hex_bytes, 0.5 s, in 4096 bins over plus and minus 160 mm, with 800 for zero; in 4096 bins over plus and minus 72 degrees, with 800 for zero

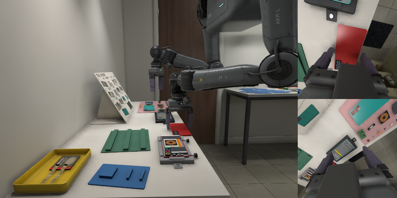R 46 110 1026, 0 100 0, 50 -1 87, 94. L 131 255 754, 0 100 0, 100 0 0, 88. Base. Camera 273, 0 17 99, 100 3 0

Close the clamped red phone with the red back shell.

8008008008008008000007FC80483180B7F77FF432800800800
